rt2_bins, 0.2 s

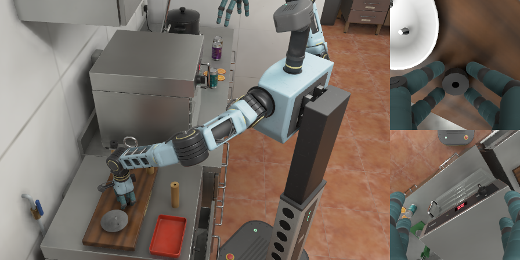R 349 -14 594, 0 0 -100, 0 100 0, 112, tips 19 -66 131, 19 66 131, -19 66 131, -19 -66 131. L 335 606 51, 1 0 -100, 94 -33 1, 24, tips 18 20 131, 19 -20 131, -19 -20 131, -19 20 131. Base. Camera -480 1130 1178, 51 -58 -64, -74 -67 1

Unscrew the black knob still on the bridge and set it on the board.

0 128 128 128 128 128 128 0 128 128 128 128 128 128 128 128 128 128 128 128 128 128 145 128 131 124 200 128 128 128 128 128 128 128 128 128 128 128 128 128 128 128
